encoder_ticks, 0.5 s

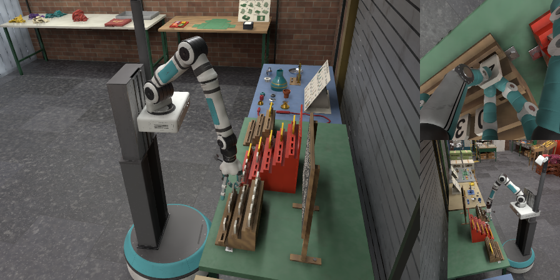R joints 34 41 120 12 15 -40, 449 -243 87, 11 -1 -99, 99 -9 11, 5, tips 0 -10 147, 101 -33 138, 6 9 146, -6 9 147, -100 -33 139. Torso joints 796. Base. Camera 569 -1501 1144, -15 83 -54, 99 15 -5
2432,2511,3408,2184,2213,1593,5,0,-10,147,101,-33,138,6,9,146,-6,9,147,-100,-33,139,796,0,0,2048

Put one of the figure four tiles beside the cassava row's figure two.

2337,2415,3422,2098,2300,1772,0,0,4,138,90,-30,145,-1,-1,139,2,-2,139,-91,-29,145,796,0,0,2048
